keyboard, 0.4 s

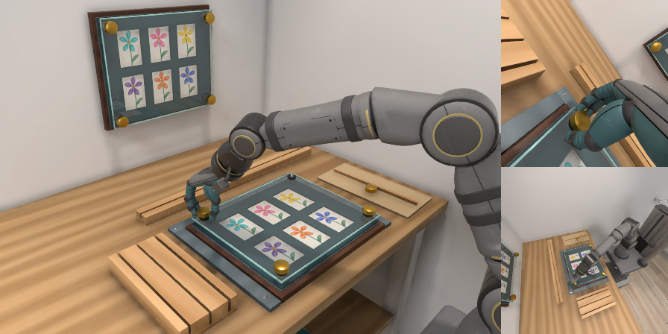R -82 460 699, 2 100 0, -82 1 57, 27, tips 13 19 105, 20 59 105, 5 59 105. Base. Camera 511, 1 45 89, 100 -2 0

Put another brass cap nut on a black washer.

> a1 q40
